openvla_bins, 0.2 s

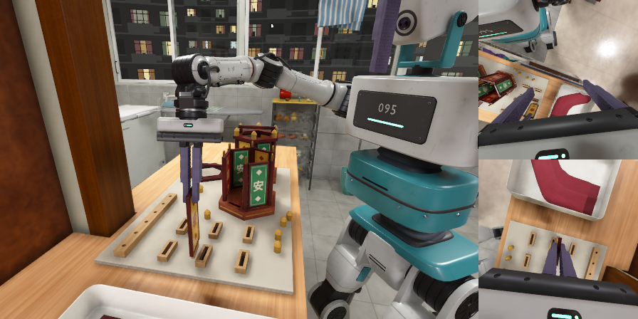R -103 79 522, -3 99 14, -100 -4 6, 7. L 230 -119 299, -1 94 34, 30 33 -90, 128. Base. Camera 442, 1 -94 -34

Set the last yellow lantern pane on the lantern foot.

135 107 140 129 103 118 1 128 128 128 128 128 128 255 128 128 128
